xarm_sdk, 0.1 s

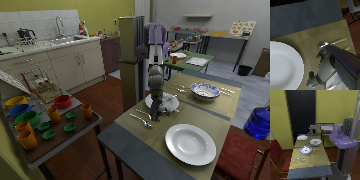R 359 -621 69, 67 20 -71, -68 -23 -70, 30, tips 16 13 110, 15 80 109, 6 36 87, -9 31 78, -18 32 71. Base. Camera 482 -1178 609, -41 74 -53, 88 47 -3
arm.set_servo_cartesian([359.4, -620.6, 68.6, -135.5, -0.8, -72.3])
arm.set_gripper_position(273)
arm.move_thumb(15.5, 13.4, 109.6)
arm.move_index(15.5, 80.2, 108.6)
arm.move_middle(6.4, 36.4, 86.9)
arm.move_ring(-9.0, 31.4, 78.4)
arm.move_little(-18.3, 32.0, 70.5)
base.move(0.0, 0.0, 0.0)

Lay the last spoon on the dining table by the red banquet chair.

arm.set_servo_cartesian([361.1, -593.9, 68.5, -142.6, -1.3, -64.2])
arm.set_gripper_position(160)
arm.move_thumb(17.5, 22.4, 104.6)
arm.move_index(17.5, 70.2, 105.6)
arm.move_middle(6.5, 36.4, 86.8)
arm.move_ring(-9.2, 31.3, 77.9)
arm.move_little(-17.6, 32.2, 71.0)
base.move(0.2, -0.1, 0.0)
